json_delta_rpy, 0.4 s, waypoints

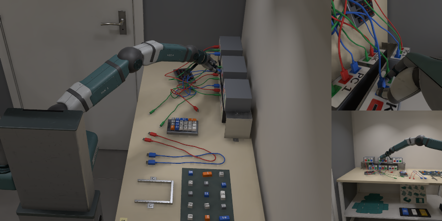R 676 -577 147, 3 -74 -68, 100 5 -1, 5, tips 16 33 124, 15 61 125, 6 45 63. Base. Camera -1041 -426 1184, 80 5 -60, 6 -100 0

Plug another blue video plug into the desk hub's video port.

{"arm": {"position": {"x": -2.7, "y": -8.9, "z": -0.8}, "rotation": {"roll": 0.0, "pitch": 0.0, "yaw": -0.5}, "grip": 0.00, "thumb": {"thumb_x": 1.1, "thumb_y": 23.1, "thumb_z": -9.1}, "index": {"index_x": 5.0, "index_y": -24.4, "index_z": -10.0}, "middle": {"middle_x": -0.1, "middle_y": 0.5, "middle_z": -0.5}}}
